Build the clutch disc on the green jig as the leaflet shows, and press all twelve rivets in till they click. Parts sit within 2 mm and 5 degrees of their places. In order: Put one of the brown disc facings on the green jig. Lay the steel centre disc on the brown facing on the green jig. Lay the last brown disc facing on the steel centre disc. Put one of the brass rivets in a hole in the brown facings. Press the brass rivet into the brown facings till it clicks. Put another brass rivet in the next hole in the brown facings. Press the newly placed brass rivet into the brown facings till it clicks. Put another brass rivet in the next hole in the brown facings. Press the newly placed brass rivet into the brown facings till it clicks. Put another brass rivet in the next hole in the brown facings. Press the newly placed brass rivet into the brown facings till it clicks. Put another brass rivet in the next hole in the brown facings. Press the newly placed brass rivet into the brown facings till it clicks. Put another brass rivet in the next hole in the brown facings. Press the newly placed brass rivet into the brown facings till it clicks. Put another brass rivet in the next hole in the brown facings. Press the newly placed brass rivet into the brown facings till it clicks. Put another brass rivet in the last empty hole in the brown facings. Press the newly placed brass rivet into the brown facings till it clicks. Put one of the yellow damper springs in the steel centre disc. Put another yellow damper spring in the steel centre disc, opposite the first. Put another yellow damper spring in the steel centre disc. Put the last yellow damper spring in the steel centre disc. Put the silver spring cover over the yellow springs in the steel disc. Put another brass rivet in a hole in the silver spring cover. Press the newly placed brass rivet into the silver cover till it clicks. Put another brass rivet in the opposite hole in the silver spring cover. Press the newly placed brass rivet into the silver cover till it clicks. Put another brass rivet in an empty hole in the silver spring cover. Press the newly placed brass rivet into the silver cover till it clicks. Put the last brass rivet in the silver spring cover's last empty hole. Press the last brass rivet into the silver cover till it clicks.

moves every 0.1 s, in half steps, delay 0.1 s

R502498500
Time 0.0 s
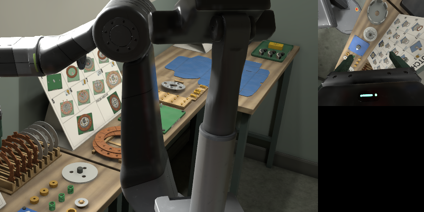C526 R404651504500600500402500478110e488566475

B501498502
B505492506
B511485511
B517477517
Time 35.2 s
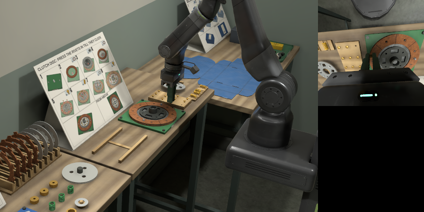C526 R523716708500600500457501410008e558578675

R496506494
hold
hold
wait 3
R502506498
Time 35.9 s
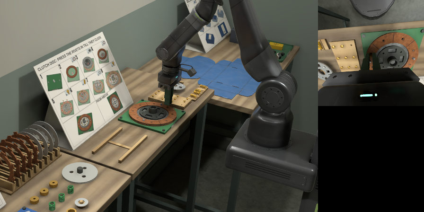C526 R521718707500600500457500410008e555579674

R500512498
R500514498
R502512500500500500510
R502508500500500500507
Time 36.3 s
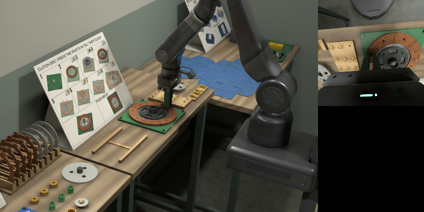C526 R521721707500600500457500410008e553581675

hold
hold
R502498498
R502490500
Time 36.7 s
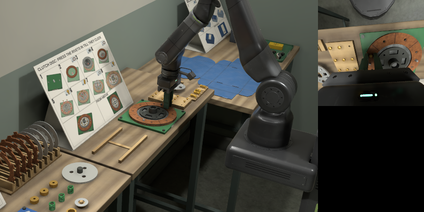C526 R521721707500600500457500410015e552581675

R502484500
R502488500
hold
hold
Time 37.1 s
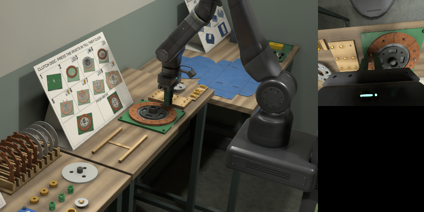C526 R521719707500600500457500410015e554580675

R502500500500500500485
hold
hold
hold
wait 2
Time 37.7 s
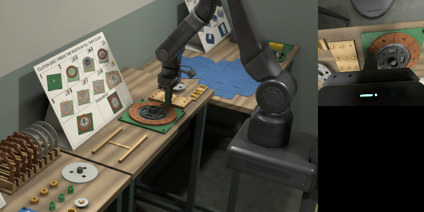C526 R521719707500600500457500410000e554580675

hold
R502506498
R502514498
R502518500
R502518500
